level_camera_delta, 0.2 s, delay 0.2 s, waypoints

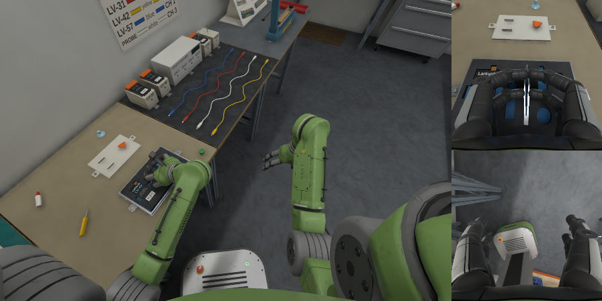R 225 667 354, -3 100 8, 99 4 -15, 126, tips 18 -74 147, 18 74 147, -18 74 147, -18 -74 147. L -259 630 324, -70 60 38, 48 0 88, 0, tips 18 8 130, 18 -5 130, -18 -10 131, -18 11 131. Base. Camera 664, 0 84 54, 100 0 0

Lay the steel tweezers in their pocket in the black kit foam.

R500500500500500500500 L500500499500500500505t500505501i500493501m500498500r500502500 B500500499
